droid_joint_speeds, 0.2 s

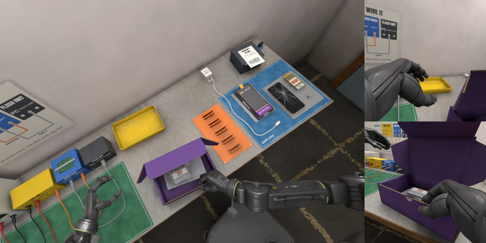R joints -6 23 -47 114 -26 -40 87, 395 11 64, 28 58 -76, 96 -17 23, 0, tips 14 35 104, 18 46 106, 3 44 104, -11 40 102, -23 42 92. L joints 53 57 -78 75 -2 31 120, 585 227 183, 7 -84 -54, -94 13 -33, 41, tips 13 -13 104, 18 -66 106, 3 -67 105, -11 -67 102, -23 -69 92. Torso joints 832. Base. Camera 341 44 808, 37 -20 -91, -67 -73 -11

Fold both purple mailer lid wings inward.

[0.36, 0.02, -0.09, -0.20, 0.39, 0.07, -0.16, 1.00, 0.000, 0.000, 0.000, 0.000, 0.000, 0.000, 0.000, 0.000, 0.000, 0.000, 0.000, 0.000, 0.000, 0.000, 0.000, 0.00, 0.01, 0.00, 0.01, 0.00, 0.00, 0.00, 0.49, 0.000, 0.000, 0.000, 0.000, 0.000, 0.000, 0.000, 0.000, 0.000, 0.000, 0.000, 0.000, 0.000, 0.000, 0.000, 0.000, 0.000, 0.000, 0.00]
